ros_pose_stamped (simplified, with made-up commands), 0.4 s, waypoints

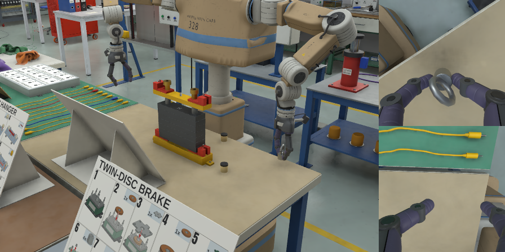R 303 -347 947, 0 0 -100, -100 0 0, 64, tips 0 -19 146, 0 62 147. L 212 483 844, 0 0 -100, 50 87 0, 21, tips 0 20 146, 0 -18 147. Base. Camera 1327 1154 1510, -64 -65 -40, -71 70 -1
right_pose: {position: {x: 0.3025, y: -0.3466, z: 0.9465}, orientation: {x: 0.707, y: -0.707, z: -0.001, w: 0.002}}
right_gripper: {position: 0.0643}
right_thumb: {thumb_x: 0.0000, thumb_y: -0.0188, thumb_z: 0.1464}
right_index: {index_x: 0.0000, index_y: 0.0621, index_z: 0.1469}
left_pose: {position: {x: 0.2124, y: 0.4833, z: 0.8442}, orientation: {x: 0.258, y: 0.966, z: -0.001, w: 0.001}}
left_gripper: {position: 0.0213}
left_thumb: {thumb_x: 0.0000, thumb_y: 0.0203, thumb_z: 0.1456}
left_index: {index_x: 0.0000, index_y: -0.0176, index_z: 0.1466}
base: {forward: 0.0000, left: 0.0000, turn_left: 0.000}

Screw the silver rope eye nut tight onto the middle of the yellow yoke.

right_pose: {position: {x: 0.3026, y: -0.3468, z: 0.9464}, orientation: {x: 0.707, y: -0.707, z: -0.001, w: 0.002}}
right_thumb: {thumb_x: 0.0000, thumb_y: -0.0190, thumb_z: 0.1456}
right_index: {index_x: 0.0000, index_y: 0.0620, index_z: 0.1469}
left_pose: {position: {x: 0.2331, y: 0.4260, z: 0.9037}, orientation: {x: 0.183, y: 0.983, z: -0.002, w: -0.002}}
left_gripper: {position: 0.0055}
left_thumb: {thumb_x: 0.0000, thumb_y: 0.0072, thumb_z: 0.1411}
left_index: {index_x: 0.0000, index_y: 0.0015, index_z: 0.1390}
base: {forward: -0.0001, left: 0.0001, turn_left: 0.000}
